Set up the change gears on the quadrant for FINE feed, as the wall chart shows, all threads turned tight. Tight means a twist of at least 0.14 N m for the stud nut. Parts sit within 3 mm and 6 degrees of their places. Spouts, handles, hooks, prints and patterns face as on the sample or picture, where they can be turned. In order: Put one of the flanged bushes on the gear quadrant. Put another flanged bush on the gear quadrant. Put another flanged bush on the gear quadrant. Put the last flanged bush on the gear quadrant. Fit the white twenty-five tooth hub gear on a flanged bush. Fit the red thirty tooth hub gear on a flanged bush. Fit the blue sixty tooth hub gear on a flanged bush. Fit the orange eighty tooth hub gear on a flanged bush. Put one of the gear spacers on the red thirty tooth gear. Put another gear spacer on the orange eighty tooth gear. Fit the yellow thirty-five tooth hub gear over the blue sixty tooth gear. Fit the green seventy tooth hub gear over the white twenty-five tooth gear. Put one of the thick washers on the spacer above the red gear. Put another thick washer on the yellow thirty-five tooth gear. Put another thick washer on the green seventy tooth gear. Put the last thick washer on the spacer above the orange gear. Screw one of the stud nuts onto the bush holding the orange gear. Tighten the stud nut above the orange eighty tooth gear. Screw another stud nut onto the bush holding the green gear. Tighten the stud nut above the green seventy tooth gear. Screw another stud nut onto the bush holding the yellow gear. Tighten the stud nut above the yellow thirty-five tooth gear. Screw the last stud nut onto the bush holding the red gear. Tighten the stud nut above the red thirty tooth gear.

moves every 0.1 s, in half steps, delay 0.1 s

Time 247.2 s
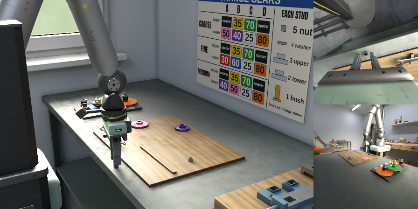C518 R472621490500600500471500596027e441478481

R501512502
hold
hold
R499500498500500500473
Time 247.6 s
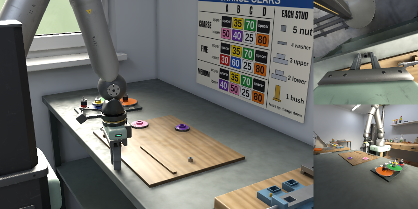C518 R472623490500600500471500596027e442479482

hold
R500500500
hold
hold
R500492500
